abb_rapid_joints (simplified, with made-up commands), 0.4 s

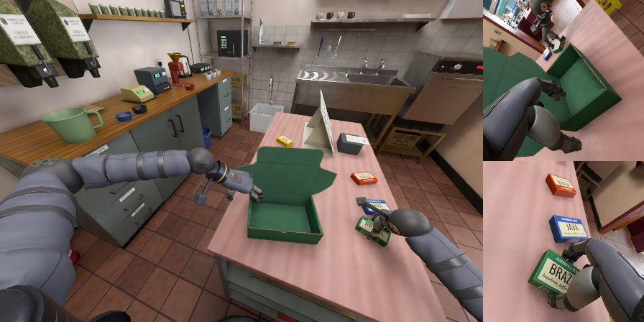R joints 21 52 -27 105 23 -79 62, 537 -393 17, 0 0 -100, 84 -54 0, 58, tips 15 9 125, 24 81 125, 6 81 125, -10 40 62, -21 39 56. L joints 81 52 -90 115 88 -42 -28, 482 91 129, 22 -6 -97, -11 99 -9, 79, tips 15 0 125, 24 -94 126, 6 -94 125, -10 -41 66, -22 -39 59. Torso joints 656. Base. Camera 133 19 597, 75 17 -64, 23 -97 0
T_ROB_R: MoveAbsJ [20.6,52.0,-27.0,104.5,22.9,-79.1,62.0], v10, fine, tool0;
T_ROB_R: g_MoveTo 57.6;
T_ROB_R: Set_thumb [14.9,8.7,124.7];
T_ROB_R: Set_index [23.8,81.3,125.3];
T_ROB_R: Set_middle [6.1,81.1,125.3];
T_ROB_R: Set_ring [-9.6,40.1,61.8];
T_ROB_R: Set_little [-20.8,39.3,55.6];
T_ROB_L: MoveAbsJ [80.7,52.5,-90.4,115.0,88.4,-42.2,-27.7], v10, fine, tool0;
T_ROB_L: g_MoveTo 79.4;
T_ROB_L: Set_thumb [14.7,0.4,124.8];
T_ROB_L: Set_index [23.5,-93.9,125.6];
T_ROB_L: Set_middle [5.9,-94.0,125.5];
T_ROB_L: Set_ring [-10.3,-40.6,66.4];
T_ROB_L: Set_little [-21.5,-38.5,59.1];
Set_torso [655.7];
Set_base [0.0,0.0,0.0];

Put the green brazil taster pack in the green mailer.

T_ROB_R: MoveAbsJ [23.3,52.9,-25.8,107.8,25.6,-84.0,60.8], v100, fine, tool0;
T_ROB_R: g_MoveTo 42.8;
T_ROB_R: Set_thumb [15.9,14.7,124.7];
T_ROB_R: Set_index [23.7,80.0,125.3];
T_ROB_R: Set_middle [6.0,77.9,124.6];
T_ROB_R: Set_ring [-9.6,40.9,59.4];
T_ROB_R: Set_little [-21.1,40.3,53.7];
T_ROB_L: MoveAbsJ [80.7,52.5,-90.4,115.1,88.5,-42.2,-27.7], v10, fine, tool0;
T_ROB_L: g_MoveTo 79.5;
T_ROB_L: Set_index [23.8,-94.1,125.6];
T_ROB_L: Set_middle [5.8,-94.1,125.5];
T_ROB_L: Set_ring [-10.4,-40.7,66.2];
T_ROB_L: Set_little [-21.1,-38.6,58.9];
